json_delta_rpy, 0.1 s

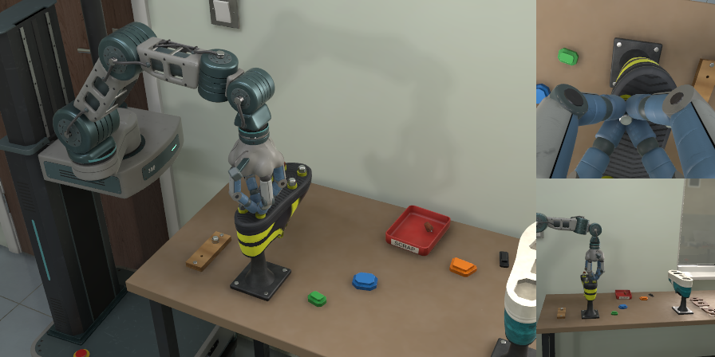R 571 -208 232, 0 0 -100, -73 68 0, 6, tips 0 -13 156, 13 0 157, 0 13 157, -13 0 157. Base. Camera 1162 -1353 1157, -37 74 -56, 91 41 -5

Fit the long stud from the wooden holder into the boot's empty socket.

{"arm": {"rotation": {"roll": 0.0, "pitch": -0.1, "yaw": -12.3}, "grip": 0.00}}
